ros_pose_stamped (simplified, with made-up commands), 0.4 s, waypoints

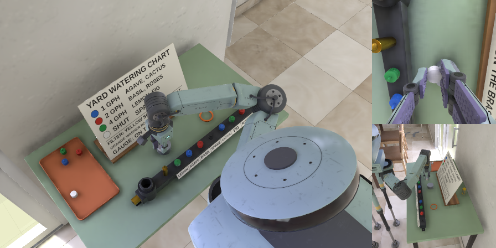R 558 -5 96, 1 1 -100, 100 0 1, 20. Base. Camera 71 308 1160, 40 -35 -85, -66 -75 0
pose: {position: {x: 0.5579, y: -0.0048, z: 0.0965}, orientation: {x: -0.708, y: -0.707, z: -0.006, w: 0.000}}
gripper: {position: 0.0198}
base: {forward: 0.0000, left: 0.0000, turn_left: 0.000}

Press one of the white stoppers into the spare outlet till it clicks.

pose: {position: {x: 0.5052, y: -0.1383, z: 0.1130}, orientation: {x: -0.707, y: -0.707, z: -0.002, w: 0.001}}
gripper: {position: 0.0000}
